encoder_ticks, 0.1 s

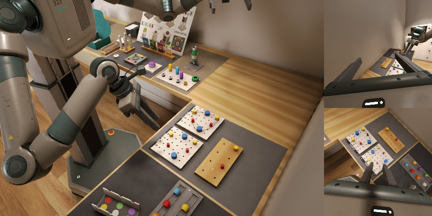R joints 31 39 -36 137 -138 101 36, 525 -183 160, 45 20 -87, 41 -91 0, 36. L joints 41 45 -9 89 115 -75 127, 677 288 404, 33 -92 -19, -94 -33 -4, 128. Torso joints 783. Camera 787 -663 719, -32 67 -67, 92 38 -7
2399,2489,1633,3604,474,3193,2457,36,2514,2561,1941,3065,3354,1199,3493,128,783

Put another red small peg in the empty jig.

2408,2494,1633,3609,488,3200,2465,36,2514,2561,1941,3064,3354,1199,3493,128,783
